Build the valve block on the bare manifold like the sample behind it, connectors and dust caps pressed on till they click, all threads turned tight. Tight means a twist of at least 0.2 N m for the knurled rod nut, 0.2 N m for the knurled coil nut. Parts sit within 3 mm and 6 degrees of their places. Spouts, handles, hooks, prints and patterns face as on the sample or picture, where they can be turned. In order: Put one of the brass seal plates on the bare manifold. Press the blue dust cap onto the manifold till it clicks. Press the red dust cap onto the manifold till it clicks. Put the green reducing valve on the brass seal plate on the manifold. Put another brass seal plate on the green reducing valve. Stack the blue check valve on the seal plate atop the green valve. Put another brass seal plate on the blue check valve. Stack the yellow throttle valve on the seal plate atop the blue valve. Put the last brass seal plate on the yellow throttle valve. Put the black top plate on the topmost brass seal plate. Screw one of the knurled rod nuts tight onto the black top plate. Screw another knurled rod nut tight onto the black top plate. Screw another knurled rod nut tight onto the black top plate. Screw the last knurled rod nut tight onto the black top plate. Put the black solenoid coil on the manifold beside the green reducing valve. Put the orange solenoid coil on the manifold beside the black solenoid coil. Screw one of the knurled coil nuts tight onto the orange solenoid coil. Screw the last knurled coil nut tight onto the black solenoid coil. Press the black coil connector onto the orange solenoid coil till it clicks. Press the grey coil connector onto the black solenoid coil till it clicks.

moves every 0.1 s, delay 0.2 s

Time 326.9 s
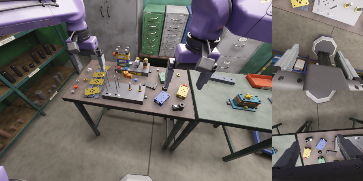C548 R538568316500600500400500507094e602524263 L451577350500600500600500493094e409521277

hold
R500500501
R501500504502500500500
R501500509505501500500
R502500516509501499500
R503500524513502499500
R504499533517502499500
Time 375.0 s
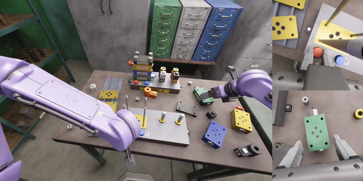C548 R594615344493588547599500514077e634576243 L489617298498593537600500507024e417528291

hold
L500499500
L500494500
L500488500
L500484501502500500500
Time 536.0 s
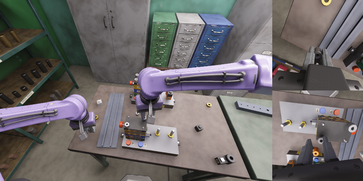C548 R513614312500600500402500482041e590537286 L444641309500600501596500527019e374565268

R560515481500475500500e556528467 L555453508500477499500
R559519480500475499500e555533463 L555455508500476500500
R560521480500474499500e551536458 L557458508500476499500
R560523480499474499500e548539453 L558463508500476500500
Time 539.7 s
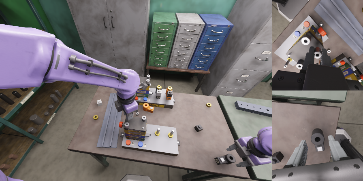C548 R614652282500600500513500401054e624594198 L491618316500600500446500584019e453508265

L499506500
L500505500500503500500
L500504499500522500500
L500502499500543500500
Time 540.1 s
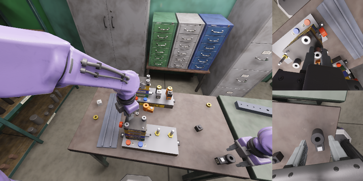C548 R614652281500600500513500401054e624594198 L491620316500600500440500580019e457509263

L500502499500560500500e471502521
L500502499500568500500
L500502499500570500500
L499502499499571500500
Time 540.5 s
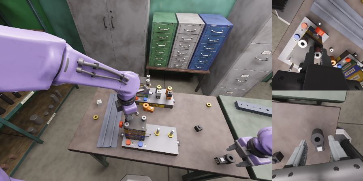C548 R614652282500600500513500401054e624594198 L491620316500600500473500596019e453509267

L499502499499571500500e464513527
L499502499499572500500
L499502499499571500500
L499502499499571500500e465521528
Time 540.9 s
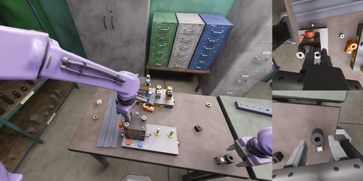C548 R614652282500600500513500401054e624594198 L491620316500600500548500588019e442511274

L499502500499571500500
L499502500499572500500
L499502500499572500500e469528525
L499502500500572500500
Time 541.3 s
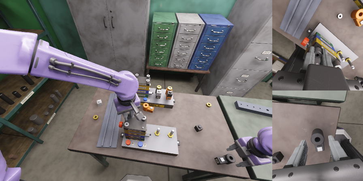C548 R614652282500600500513500401054e624594198 L491620316500600500596500527019e431517282

L499502500500571500500e473531523
L500502500500571500500
L500502500500571500500
L500502500500571500500e481531517
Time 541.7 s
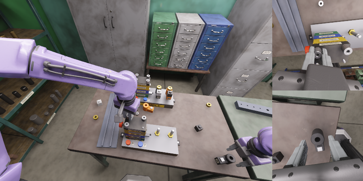C548 R614652282500600500513500401054e624594198 L490620316500600500587500450019e422525289

L500502500500571500500
L500502500500571500500e484532515
L500502500500572500500
L500502500500572500500e488530513
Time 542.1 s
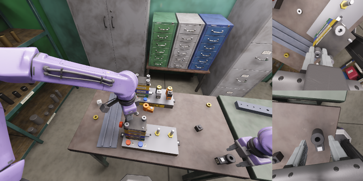C548 R614652282500600500513500401054e624594198 L490620316500600500526500404019e415534295

L500502500500572500500
L500502500500571500500e491529511
L500502500500571500500
L500502500500571500500e493529509
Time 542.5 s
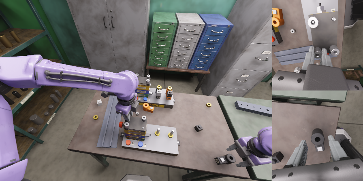C548 R614652281500600500513500401054e624594198 L490620316500600500449500414019e411543299

L500502500500571500500
L500502500500571500500e494528507
L500502500500571500500
L500501500500572500500e496528506
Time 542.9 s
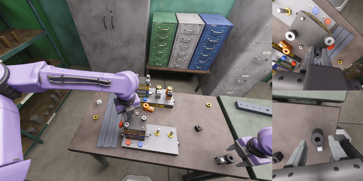C548 R614652281500600500513500401054e624594198 L491621316500600500403500475019e409552302

L500501499500572500500
L500501499500571500500
L500501499500571500500e497527504
L500501499500571500500
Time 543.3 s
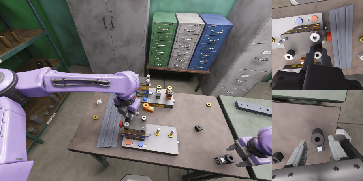C548 R614652281500600500513500401054e624594198 L491620316500600500414500551019e408560303

L500501499500571500500
L500501499500571500500e500529503
L500501499500571500500
L500501499500571500500e504546502
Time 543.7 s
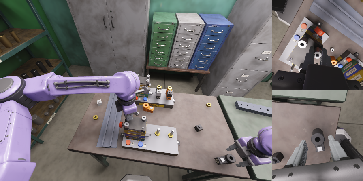C548 R614652281500600500513500401054e624594198 L491620316500600500476500597019e408567305

L500501499500565500500e511571499
L499501499499558500500
L500501500499549499500
L500502500500533498500
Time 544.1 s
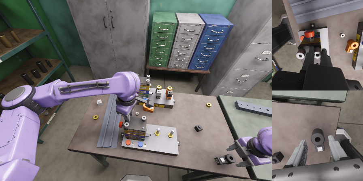C548 R614652281500600500513500401054e624594198 L491620316499600500551500586019e409580305

L500502500500518498500
hold
hold
L500502500500501499500
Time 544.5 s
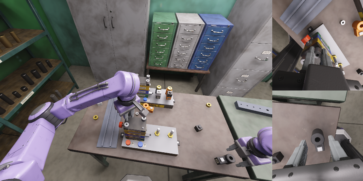C548 R614652282500600500513500401054e624594198 L491621316499600500582500557019e415600304

hold
hold
L500502500500500500510
L500502500500500500507
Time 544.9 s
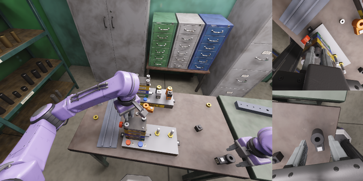C548 R614652282500600500513500401054e624594198 L491621316500600500583500555019e415601304

hold
hold
hold
L499499500500486500500
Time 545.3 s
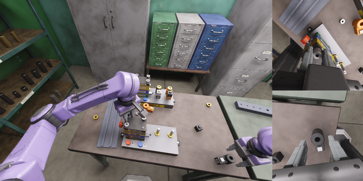C548 R614652281500600500513500401054e624594198 L491621316500600500583500555026e415601303

L499499500500465500500e495491502
L499500500500446500500
L500500500500435500500
L500500500500431500500e491476504
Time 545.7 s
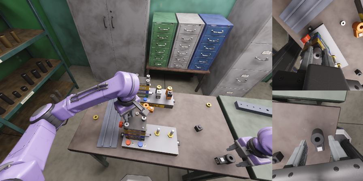C548 R614652282500600500513500401054e624594198 L491621316500600500575500566026e415600304

L500499500500430499500
L500499500500430499500e490476502
L500499500500430499500
L500500500500430500500e493474502
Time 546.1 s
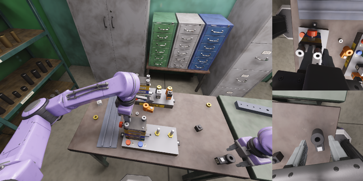C548 R614652282500600500513500401054e624594198 L491621316500600500511500599026e412593305

L500500500500430500500
L500500501500429500500e496475501
L500499501500429500500
L500499500500429500500e497477500
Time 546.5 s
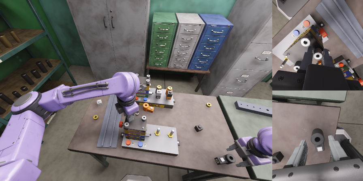C548 R614652282500600500513500401054e624594198 L491621316500600500437500578026e409584305

L499500500500430500500
L499500500500430500500
L499500500500430500500e498475498
L500499500500429500500
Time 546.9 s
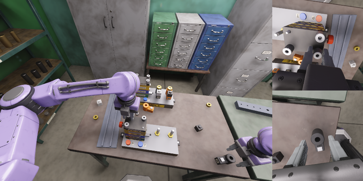C548 R614652282500600500513500401054e624594198 L491621316500600500400500510026e408576305

L500499500500429500500e498477497
L500500500500430500500
L500500500500430500500e501478497
L500500500500430500500
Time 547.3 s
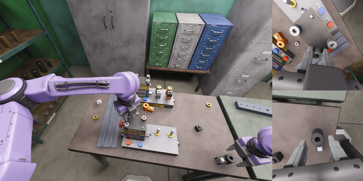C548 R614652282500600500513500401054e624594198 L491621316500600500423500436026e407567305

L500499500500429500500e502477496
L500500500500429500500
L500500500500429500500e503477495
L500500500500430500500
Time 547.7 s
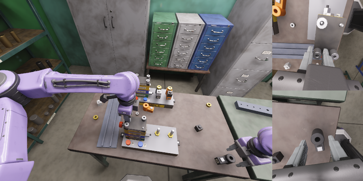C548 R614652281500600500513500401054e624594198 L491621316500600500491500400026e408560303

L500499500500430500500e504477494
L500499500500430500500
L499499500500430500500e505476492
L499500500500429500500
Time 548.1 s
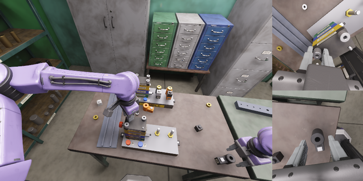C548 R614652282500600500513500401054e624594198 L491621316500600500565500424026e409552302

L500500500500429500500e508475491
L500500500500429500500
L500499500500430500500e510474489
L500499500500430500500
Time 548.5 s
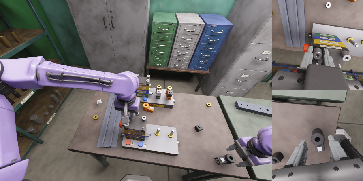C548 R614652282500600500513500401054e624594198 L491621316500600500600500492026e412543299

L500499500500430500500
L500500500500430500500e526459477
L500500499500430500500e540448465
L500500500500430500500e556442454
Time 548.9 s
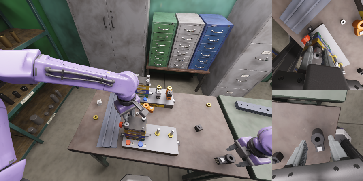C548 R614652281500600500513500401054e624594198 L491621316500600500576501565026e416534295

L499499501501429500500e568446445
L499498502501429501500e574457442
L499499502501429501500e583470438
L499499502501443500500e572483447
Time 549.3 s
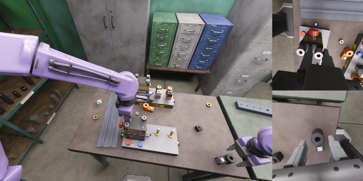C548 R614652281500600500513500401054e624594198 L491621315500600499507501600026e432517282

L499499503502464499500
L500499502501484499500
L500500501500495500474
hold
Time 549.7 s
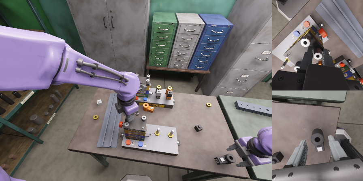C548 R614652282500600500513500401054e624594199 L490621316500600500444500583026e455509266

hold
hold
hold
hold
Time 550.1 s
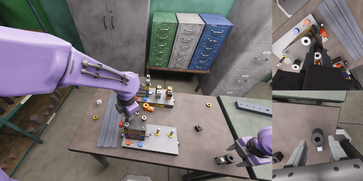C548 R614652282500600500513500401054e624594198 L491621316500600500440500580019e457509264

L500500500500523500500
L500500500500546500500
L500500500500565500500
L500500500500571500500e464505525
L500500500500573500500
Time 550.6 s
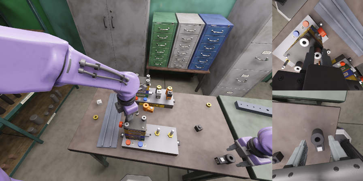C548 R614652282500600500513500401054e624594198 L491621316500600500457500590019e454509266

L500500500500573500500
L500500500499574499500
L500500500499574499500e462517528
L500500500499574500500
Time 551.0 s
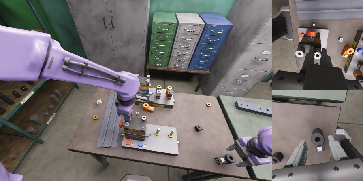C548 R614652281500600500513500401054e624594198 L491621316500600500535500594019e443511274

L500500500500573500500e464523527
L500500500500573500500
L500500500499573500500
L500500500499574500500e470529524
